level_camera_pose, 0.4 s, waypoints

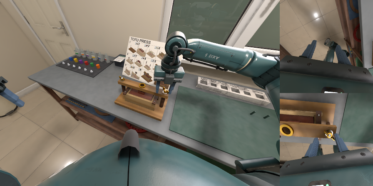R 114 315 318, 0 100 -1, 99 0 -11, 49. L -452 260 183, 1 100 -1, 87 0 50, 60. Base. Camera 478, 0 72 69, 100 0 0
R528579329500600499599500489049 L387565296501600499587500550060 B500500500

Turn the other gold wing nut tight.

R527579328500600499599500489049
